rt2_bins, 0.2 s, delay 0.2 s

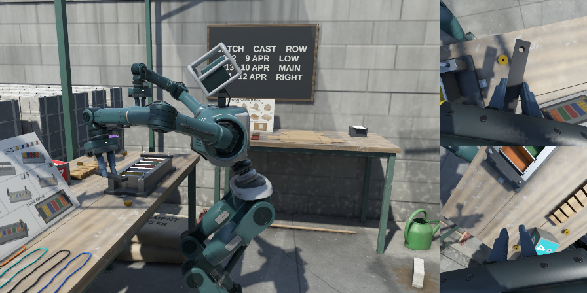R 402 -269 280, 0 0 -100, 79 62 -1, 20. L 473 280 123, -24 23 -94, 69 72 0, 26. Base. Camera 256 1485 475, -15 -97 -21, -99 15 2

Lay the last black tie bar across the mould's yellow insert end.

0 128 128 128 128 128 128 207 114 94 131 129 127 161 254 128 128 128
